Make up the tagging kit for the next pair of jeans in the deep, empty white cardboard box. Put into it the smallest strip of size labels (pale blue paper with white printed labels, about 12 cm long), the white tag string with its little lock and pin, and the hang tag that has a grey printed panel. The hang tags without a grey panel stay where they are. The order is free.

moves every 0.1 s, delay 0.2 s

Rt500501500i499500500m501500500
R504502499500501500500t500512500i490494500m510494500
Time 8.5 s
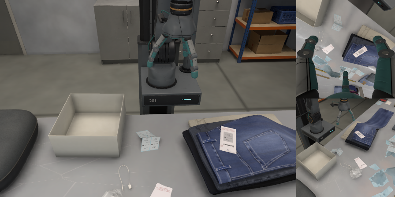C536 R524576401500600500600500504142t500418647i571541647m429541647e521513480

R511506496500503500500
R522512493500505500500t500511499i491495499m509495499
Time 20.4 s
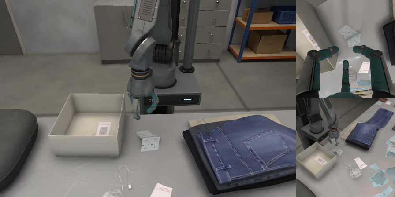C536 R499630404499600500559501419044t500471647i526515646m474515646e513519463

R507553499500527499500
R502547500500526499500
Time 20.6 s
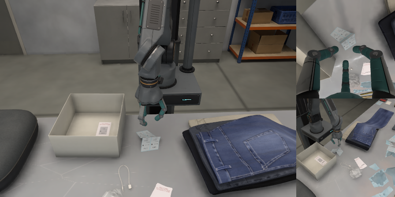C536 R504638402499600500547500412044t500471647i526515646m474515646e513522457

R501537501500526500500
R500527501500525500500
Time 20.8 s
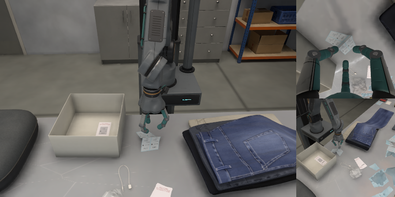C536 R505646402500600500533500406044t500471647i526515646m474515646e512525451

R500516501500518500500
R500507500499511500500
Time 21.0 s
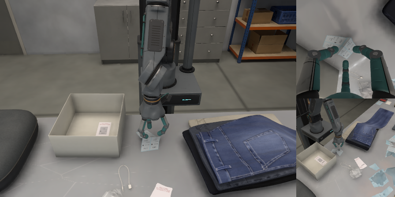C536 R505652402500600501519501402044t500471647i526515646m474515646e512527447

hold
hold
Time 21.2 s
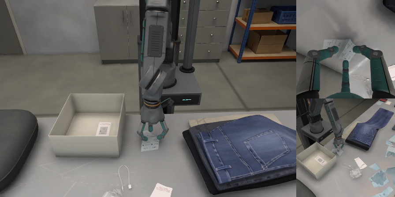C536 R505655402500600501509501400044t500471647i526515646m474515646e512528446

R499499500500500500500
hold
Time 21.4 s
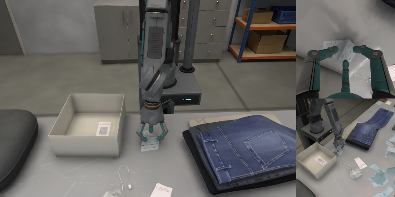C536 R505655402500600500507500400044t500471647i526515646m474515646e512528446

hold
R500500501
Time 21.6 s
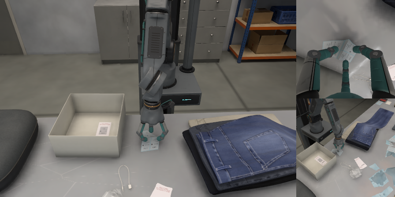C536 R505655402500600500507500400044t500471647i526515646m474515646e512528446

R500502501
R501504501
R501506500
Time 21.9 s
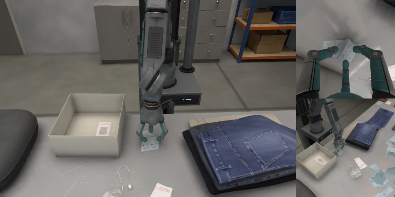C536 R505655402500600500507500400044t500471647i526515646m474515646e512528446

R501507500
R500507500
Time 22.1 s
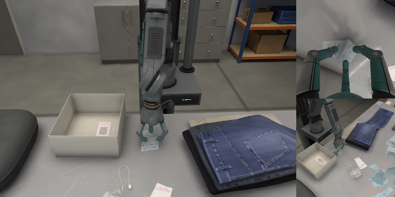C536 R505656402500600500507500400044t500471647i526515646m474515646e512528445

R500507500
R500507501
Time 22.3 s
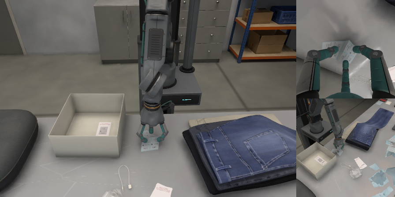C536 R506657402500600500507500400044t500471647i526515646m474515646e512529444

R500508501
R500508500
